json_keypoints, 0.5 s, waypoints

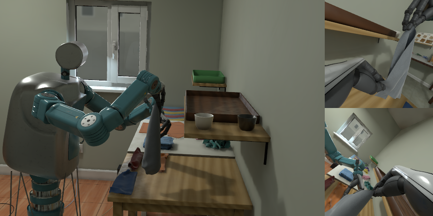R 538 -92 380, 14 47 -87, 26 83 49, 0, tips 13 43 126, 20 50 125, 4 47 126. L 525 1 212, -34 -74 -58, -90 43 -3, 0, tips 13 -38 125, 21 -50 126, 3 -46 125. Base. Camera 613 -1772 710, -4 98 -21, 100 4 4
{"right": {"points": [521.1, -148.5, 484.2, 535.1, -100.3, 374.8, 540.4, -83.7, 384.6], "thumb": [13.3, 42.5, 125.5], "index": [20.0, 50.1, 125.5], "middle": [4.4, 47.4, 126.1]}, "left": {"points": [565.8, 89.7, 281.3, 516.1, 5.1, 211.5, 534.1, -3.5, 212.0], "thumb": [13.4, -37.6, 124.9], "index": [20.7, -50.0, 125.5], "middle": [2.7, -46.0, 125.0]}, "base": [0.0, 0.0, 0.000]}

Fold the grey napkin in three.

{"right": {"points": [510.6, -159.0, 472.3, 532.3, -119.0, 360.8, 541.5, -103.7, 369.9], "thumb": [17.1, 67.4, 115.9], "index": [19.4, 34.5, 119.0], "middle": [4.8, 40.5, 122.0]}, "left": {"points": [554.0, 92.5, 310.4, 518.9, 16.3, 224.1, 537.4, 8.9, 225.3], "thumb": [17.6, -59.5, 116.3], "index": [19.4, -34.2, 118.8], "middle": [4.4, -39.5, 121.8]}}
